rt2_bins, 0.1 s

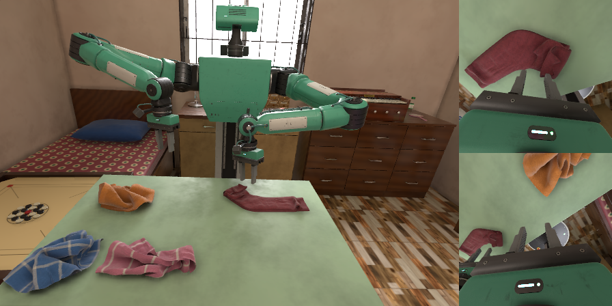R 463 -249 964, 4 5 -100, -49 -87 -6, 41. L 479 59 853, 8 7 -99, -61 -78 -11, 39. Base. Camera 1306 -35 1320, -92 2 -40, 0 100 4

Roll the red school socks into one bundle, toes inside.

0 132 115 132 125 130 137 161 125 114 125 130 127 117 164 128 128 128
